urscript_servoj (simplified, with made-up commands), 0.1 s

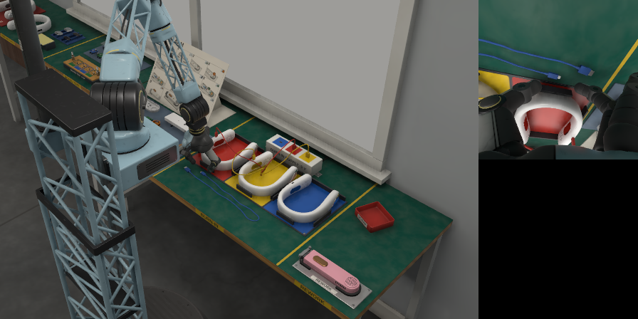R joints -48 68 -25 126 -52 -27 -14, 489 177 35, 10 3 -99, -22 98 1, 60, tips 0 -43 167, 30 125 157, 0 40 169, -30 122 159. Torso joints 698. Base. Camera -637 -1230 1489, 54 57 -62, 73 -68 0
servoj([-0.8449, 1.1905, -0.4416, 2.1977, -0.8996, -0.4773, -0.2437])
rq_move(155)
set_thumb([0.000, -0.043, 0.167])
set_index([0.030, 0.125, 0.157])
set_middle([0.000, 0.040, 0.169])
set_ring([-0.030, 0.122, 0.159])
set_torso([0.698])
set_base([0.000, 0.000, 0.0000])

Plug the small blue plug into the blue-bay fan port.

servoj([-0.8460, 1.2026, -0.4410, 2.1909, -0.8905, -0.4822, -0.2479])
rq_move(154)
set_thumb([0.000, -0.043, 0.166])
set_index([0.030, 0.124, 0.157])
set_ring([-0.030, 0.125, 0.156])
set_base([0.000, 0.000, 0.0004])
